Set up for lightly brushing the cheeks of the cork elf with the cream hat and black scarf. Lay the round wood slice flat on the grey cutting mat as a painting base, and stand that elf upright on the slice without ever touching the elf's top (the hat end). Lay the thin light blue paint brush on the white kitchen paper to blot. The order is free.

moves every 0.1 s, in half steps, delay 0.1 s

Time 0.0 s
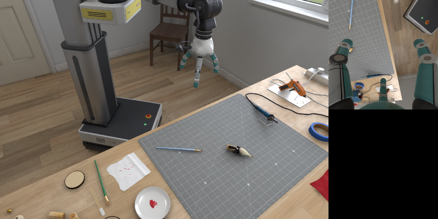C542 R532608429500600500522500598142t500418647i571541647m429541647e517546449

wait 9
R500500498500502500500
R499500492501512496500t500504500i497498500m503498500
R499500484501526492500t500507500i494496500m506496500
R498498476501540486500t500510500i491495500m509495500
R497498470501550484500t500510500i491495500m509495500
R495496464505558481500t500509500i491495500m509495500
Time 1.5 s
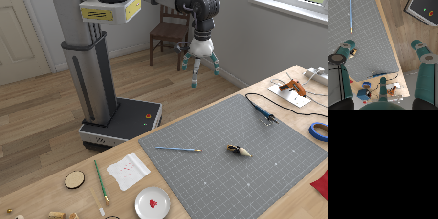C542 R532608427503600500533499594137t500423647i566538647m434538647e514546447

R497494462506562479500t500507500i491495500m509495500
R499492460508564478500t500505500i491495500m509495500
R499490460510562478500t500505500i491495500m509495500
R498490458514562477500t500506500i491495500m509495500
R496488458516562479500t500507500i491495500m509495500
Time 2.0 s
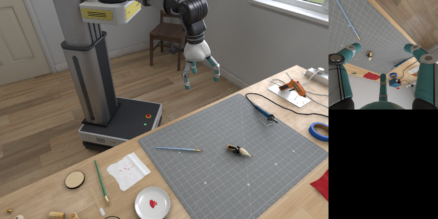C542 R532606418521598498574486566108t500436647i553530647m447530647e505546439

R496486456518562478500t500508500i490494500m510494500
R498484458520560478500t500508499i490494497m510494497
R498484456522558478500t500508499i490494493m510494493
R496482456524558477500t500508500i490494490m510494490
R496480454526558477500t500508499i491495488m509495488
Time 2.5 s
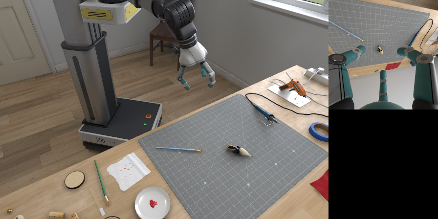C542 R532603406540592497591461510075t500448646i536521644m464521644e496546430

R496478454528556476500t500510496i491495492m509495492
R496478454530554476500t500511491i491495495m509495495
R494476454530554476500t500511489i491495499m509495499
R494476454532552478500t500510490i495497499m505497499
R494474454534550477500t500510494i495497500m505497500
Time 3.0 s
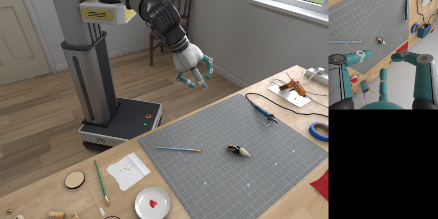C542 R531597394556583495574448457043t500464638i523513633m477513633e487546421

R494474456534544477500t500508498
R493476461533540480500t500506499
R493478465529534482500t500505500
R495480471528530485500
R493484475522524488500t500504499i497498498m503498498
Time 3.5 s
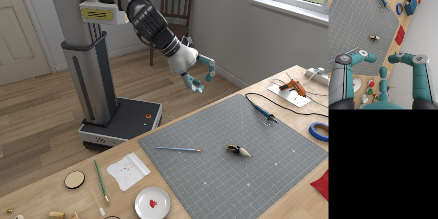C542 R530592384567574494544454423028t500475633i518510633m482510633e480546411

R494486481518518488500t500501500i501500500m499500500
R500490490509510494500t500502500i501500500m499500500
R499496496504504497500
R500500500
hold
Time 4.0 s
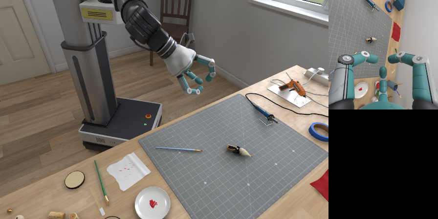C542 R529588380573568493526464411025t500479632i518510632m482510632e477546408

hold
hold
R500506500e500506500
R500516500e500516500
R500528500e500528500
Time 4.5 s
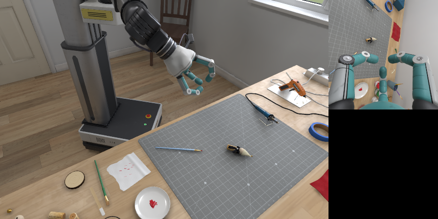C542 R529589379573568493526463411025t500480632i518510632m482510632e477547408

R500536502e500536500
R500544500e502542500
R500552500e504546499
R500560500e506548499
R500560500e506548499
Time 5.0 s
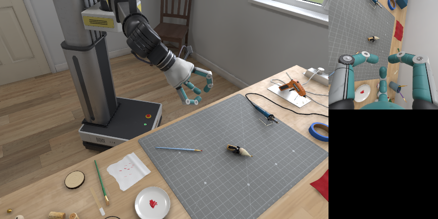C542 R529599379572569493526464411025t500480632i518510632m482510632e477556408

R500558500e504548499
R500556500e502548500
R500556502e502548500
R500556500e502548500
R500554500e502548500
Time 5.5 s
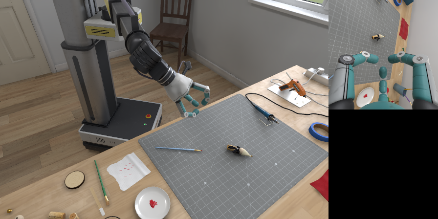C542 R529612380571570493527464411025t500480632i518510632m482510632e477568408

R500554500e502548500
R500554500e502548500
R500556500e502548500
R500556500e502548500
R500556500e502548500
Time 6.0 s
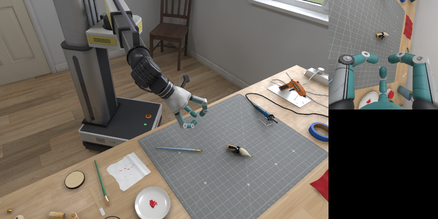C542 R529625380571570493527464411025t500480632i518510632m482510632e477581408

R500554500e500548500
R500554500e500548500
R500552500e500548500
R500554500e500548500
R500556500e502548500
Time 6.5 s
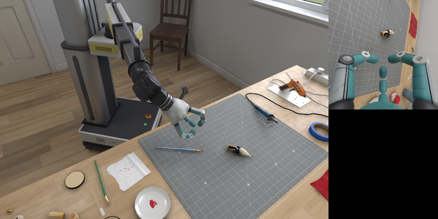C542 R529637380572569493527464411025t500480632i518510632m482510632e477593408

R500556500e502548500
R500556500e502548500
R500554500e500548500
R500554500e500548500
R500552500e500548500
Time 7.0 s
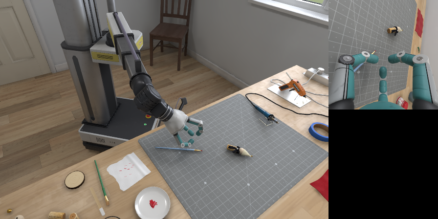C542 R529650380572569493527464411025t500480632i518510632m482510632e477606408

R500548500e498548500
R500540500e494546501
R500530500e496534501
R500516500e498518500
R500506500
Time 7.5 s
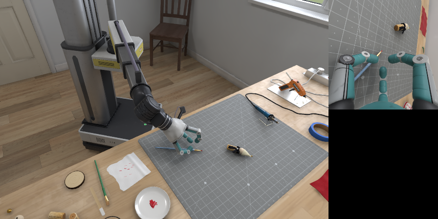C542 R529660379573568493526463411025t500480632i518510632m482510632e477617408

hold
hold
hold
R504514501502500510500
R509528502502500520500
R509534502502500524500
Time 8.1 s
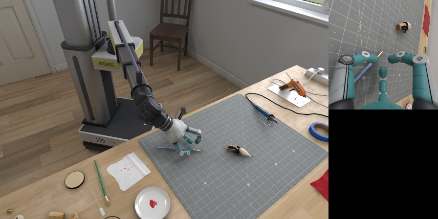C542 R529662380570571494528465410025t500480632i518510632m482510632e477618408

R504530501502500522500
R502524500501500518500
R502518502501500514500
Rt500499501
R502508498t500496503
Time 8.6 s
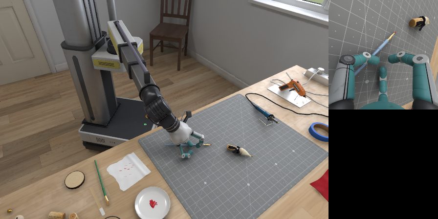C542 R530668381558581495533472410023t500483629i518510632m482510632e485618407

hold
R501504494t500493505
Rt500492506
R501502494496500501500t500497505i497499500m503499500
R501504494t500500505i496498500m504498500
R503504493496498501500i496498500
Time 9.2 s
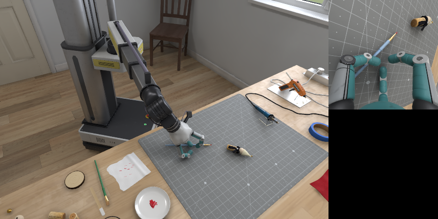C542 R530668381557582496533473409021t500485627i518510632m482510632e486618407

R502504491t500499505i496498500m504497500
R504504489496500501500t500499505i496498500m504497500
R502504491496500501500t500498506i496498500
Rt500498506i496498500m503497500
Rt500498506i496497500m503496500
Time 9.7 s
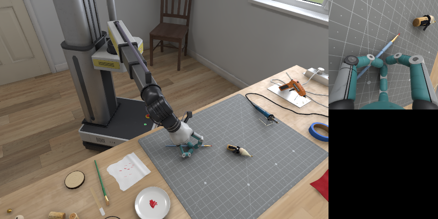C542 R529669381556583496533473409009t500491626i512507633m488508632e487618407

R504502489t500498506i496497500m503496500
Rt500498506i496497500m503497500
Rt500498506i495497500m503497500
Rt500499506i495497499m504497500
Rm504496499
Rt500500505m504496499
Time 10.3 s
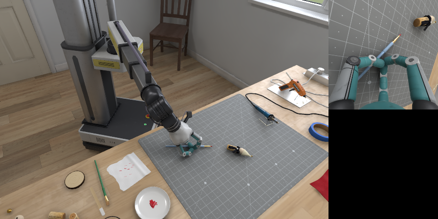C542 R529669381555583496534473410000t500494628i508505635m493506634e487618407

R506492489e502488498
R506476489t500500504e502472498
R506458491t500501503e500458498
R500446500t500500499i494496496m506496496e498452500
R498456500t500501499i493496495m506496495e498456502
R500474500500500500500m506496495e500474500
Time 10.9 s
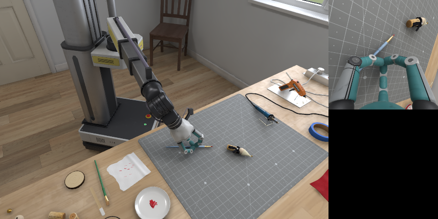C542 R530662380556583495534472410000t500494632i507505635m493504635e487611407

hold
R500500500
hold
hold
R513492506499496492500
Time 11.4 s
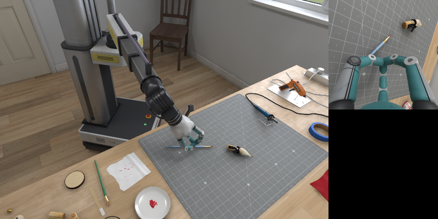C542 R530659380556583495534472410000t500493632i507504635m493504635e487608407

R527482511499492484500t500499500i496498496m504498496
R534474516498490480500t500493500i504502497m497502497
R535472516500490480500t500488501i510506498m490506498
R534474516500490480500t500488502i511507499m489507499
R529478513501492484500t500492500
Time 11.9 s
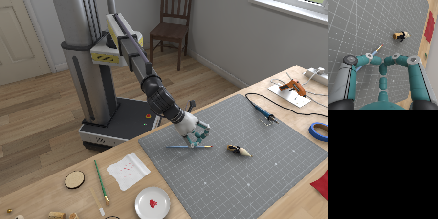C542 R537654383566575499536467413012t500484632i511506632m489506632e487608408

R516486507500496490500t500497500
R507494503i502501500m498501500
hold
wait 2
R500504500
R500518500e500518500
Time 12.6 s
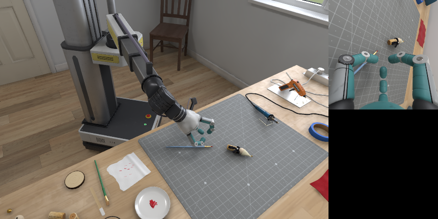C542 R540652384571571501536465414026t500479633i518511633m482511633e488608408

R500534500e500534500
R500546500e500544500
R500546500e500546500
R500534500e500534500
hold
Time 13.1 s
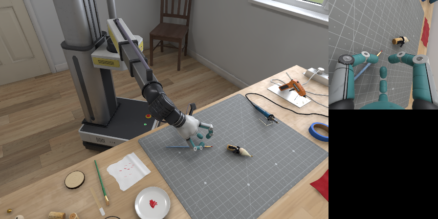C542 R540660384571571501536465414026t500479633i518511633m482511633e488616408

hold
hold
hold
R502516502498500513500
R504530501498498523500
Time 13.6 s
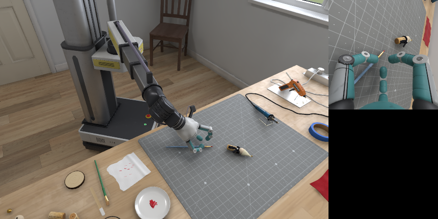C542 R540661384571571501536465414026t500479633i518511633m482511633e488618408

R506534501498498525500
R502526498500500520500
R500514500
hold
hold
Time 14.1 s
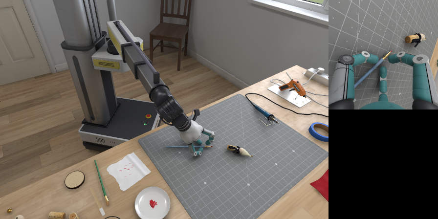C542 R540668384559581500541470414026t500479633i518511633m482511633e495618407

hold
R500502500500500502500t500502500i498499500m502499500
R500504500t500506500i496497500m504497500
R500504500501500504500m504497500
R502504498i496497500m504497500
R504504497499500504500t500504500i495498500m504497500
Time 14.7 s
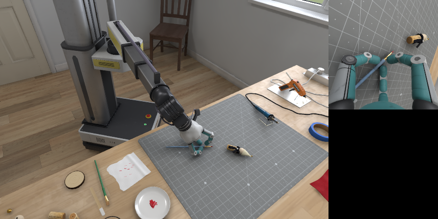C542 R540668385557582501542472414017t500484633i515508633m486509633e495618408

R504504497t500504500i495498500m504497500
R504504497t500504500i495498500m504497500
Rt500504500i495497500m504497500
Rt500504500i496497500m504496500
Rt500499500i495497500m499499500
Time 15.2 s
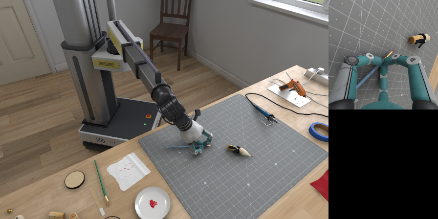C542 R540669385555583501543473414007t500488633i509506633m491507633e496618407

Rt500501500i499499499m501497499
Rt500503498i496498497m503496496
Rt500504498i496498496m504496496
R503496495
R503482495i498499499e500482500
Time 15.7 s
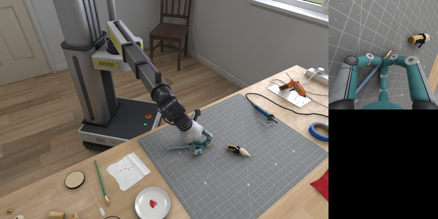C542 R540669385555583501542473414004t500488632i506503632m492507633e496618407

R503464495i499500500e500466500
R500450500t500503498m502496498e498454500
R500454500e498454500
R500466500e500466500
hold
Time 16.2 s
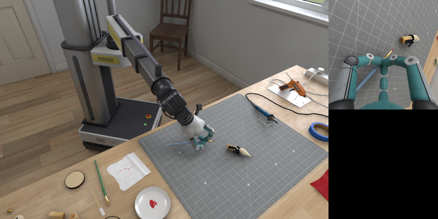C542 R541660385556583501542472414003t500488633i505503631m492507633e496610407

hold
hold
hold
R478494492499512496500
R456488482498528490500
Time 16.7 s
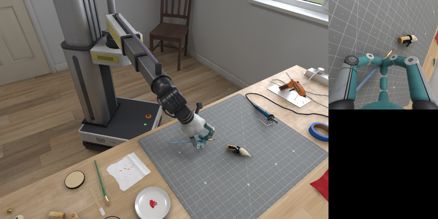C542 R541659384556583500542472414003t500488633i505503631m492507633e496608407

R430484472500544488500
R418484466498554488500
R408488462498560490500
R403490461497564494500
R403496459498564498500m503496498
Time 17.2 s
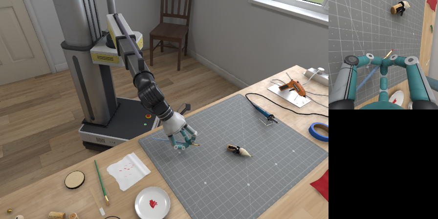C542 R524656377559578478506469405003t500488633i505503631m492507633e479608415

R403498459498564500500
R403500461500564500500i499499499
R403502461502566502500t500504497i498499499m503496497
R403504461503566504500
R405506461503564504500
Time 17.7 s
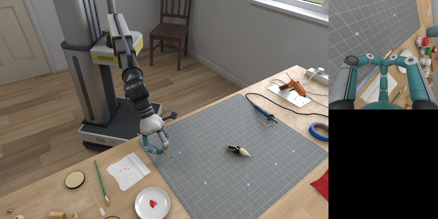C542 R496656365536577448450469419003t500488633i505503631m492507633e468608422

R405506461505562503500
R410506464507558503500
R421506468506554501500
R430506472504546501500
R441506478504538501500i499499499
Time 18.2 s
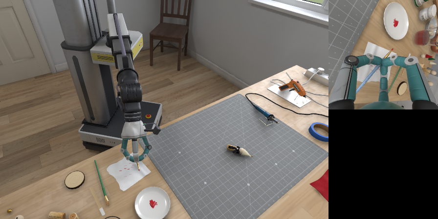C542 R473657356506580441417471452003t500488633i505503631m492507633e464608418

R452506482504532501500t500503498i499500500m502497498
R474502491502520502500
R491502496
R500500500
hold
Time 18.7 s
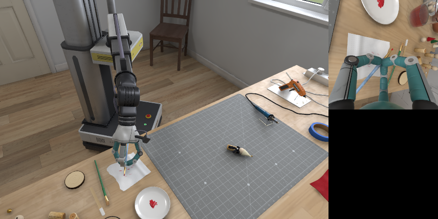C542 R464658353495581442410471467003t500488633i505503631m492507633e462608414

hold
R500504500
R500518500e500518500
R500534500e500534500
R500546500e500544500
R500544500e500544500
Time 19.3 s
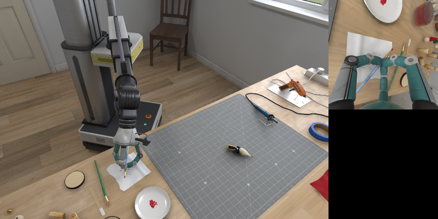C542 R464662353495581442410471467003t500488633i505503631m492507633e462611414

R500532500e500532500
hold
hold
hold
hold
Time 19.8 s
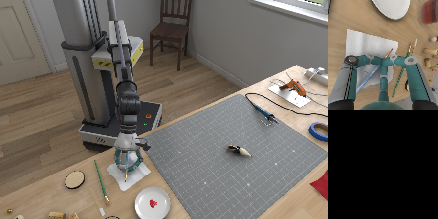C542 R464668353495581442410471467003t500488633i505503631m492507633e462618414

Rt500502498i500499499
Rt500501499i500499500m501499499
Rt500499500i500501500m499500500
Ri501501500
Rt500499500m499501500
Rt500498500i502501500m498501500
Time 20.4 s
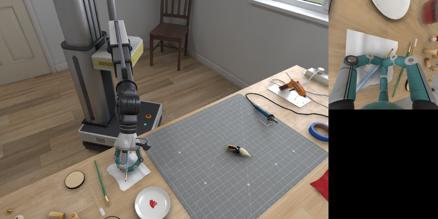C542 R464668353495581442410471467004t500488633i505503631m491507633e462618414

Rt500496500i506504501m496502500
Rt500493500i510506502m493503500
Rt500491500i511507502m492504500
Rt500494500
Rm496501500
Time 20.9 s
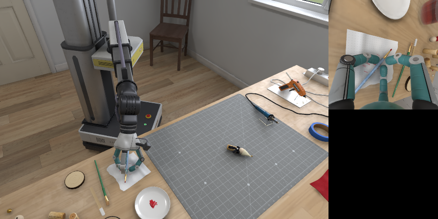C542 R464668353495581442410471467016t500482633i512507632m486509633e462618414

Ri502501500
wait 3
R500496500
R500486500e500486500
R500468500e500470502
R500452500e501456504
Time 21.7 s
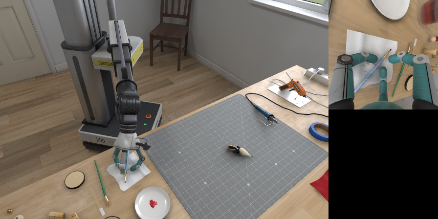C542 R464667353495581442410471467028t500478633i518511632m481511633e462617414

R500444502e501450504
R500448502e500452502
R500458500e500458498
R500476498e499476496
hold
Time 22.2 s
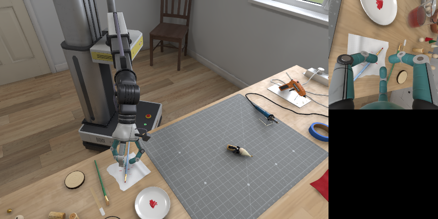C542 R464655354495581442410471467028t500478633i519511632m481511633e462605414

hold
R482496499496492501500i501500500
R461490497492484499500t500497500i504502500m496502499
R438486495488476500500t500493500i507504500m493504499
R427486491487472498500t500490501i509505501m491506501
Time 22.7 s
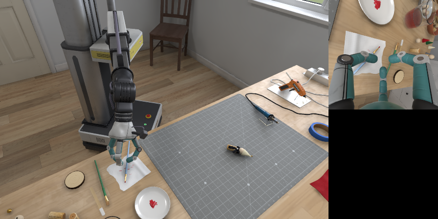C542 R461653353498580440412470463029t500477633i519511633m481511633e458604415

R419488491489468498500t500489505i510506505m490506505
R417490489494468499500t500489509i510506509m490506509
R417494489498466500500t500491509i508505509m492505509
R417500489500466500500t500494506i505503506m495503506
R419506489502468502500t500495504
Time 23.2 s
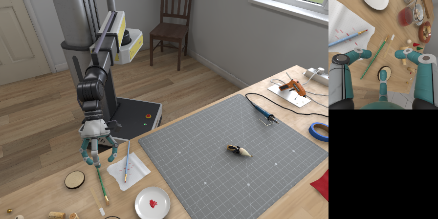C542 R442651351515576436424467444062t500461641i534519641m467519640e432604415

R423508488507470503500t500499501
R431510488509472504500t500499500
R439512489509474504500t500503498
R450514491509478504500
R458512494509484504500t500501499
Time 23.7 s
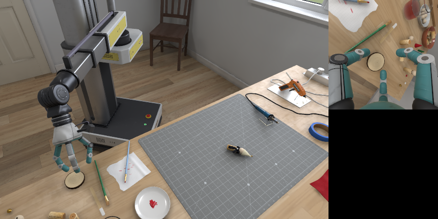C542 R425652349528579445440469426067t500458644i536521643m464521643e410604407

R475508497505490503500t500499500
hold
hold
hold
R497514496509502506500
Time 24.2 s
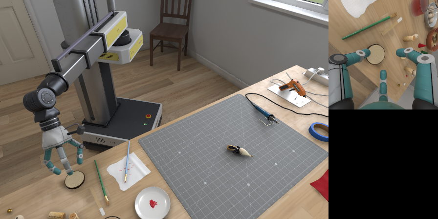C542 R418654348531582452449471419066t500459643i536521643m464521643e403604403

R497526492519502513500
R498536488528502519500
R500538490535500524500
R501534492539500525500
R503528493539500525500
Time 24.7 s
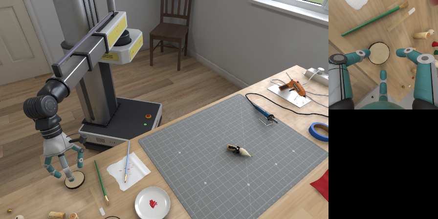C542 R417661347520592467451480415066t500459643i536521643m465521643e408604392

R503518495535500522500
R505512495530500519500
R502506498525500516500
R502502498521500514500
hold
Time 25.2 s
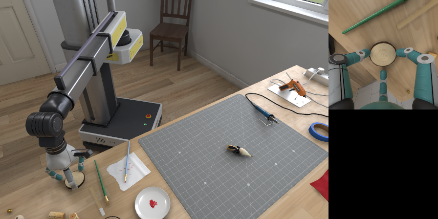C542 R417665346505600492453495412066t500459643i536521643m465521643e417604375

R502500500505500503500
hold
hold
hold
R500504500
R500512500e500512500
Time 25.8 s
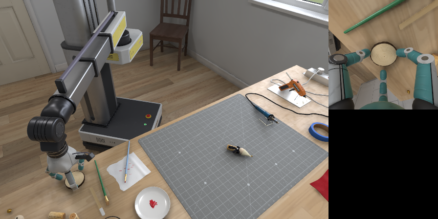C542 R418666346500600500453500412066t500459643i536521643m465521643e419604372

R500520500e500520500
R500520500e500520500
hold
R498506498
Ri497497501
